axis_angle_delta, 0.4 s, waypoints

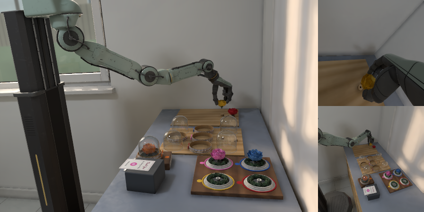R 742 467 101, 0 0 -100, 78 63 0, 48, tips 19 20 149, 31 88 150, 8 87 150, -13 50 72. Base. Camera 750 -1186 550, -22 94 -27, 97 21 -8

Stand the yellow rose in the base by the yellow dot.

position: 0.0 -0.2 2.2; rotation: -0.55 0.80 0.23 0.2; gripper: 3.4; thumb: 0.0 0.6 -0.1; index: 0.0 -0.3 0.0; middle: 0.0 -0.3 -0.1; ring: 0.0 0.0 0.0
base: 0.0 0.0 0.0
